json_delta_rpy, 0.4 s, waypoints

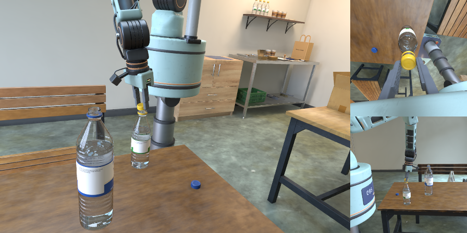R 301 404 216, -19 -6 -98, 32 -95 0, 30. Camera 586 1094 476, -48 -80 -35, -87 48 10

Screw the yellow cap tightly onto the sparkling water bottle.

{"arm": {"position": {"x": -6.1, "y": -0.2, "z": -4.7}, "rotation": {"roll": 1.3, "pitch": -4.0, "yaw": 0.1}, "grip": 0.00}}
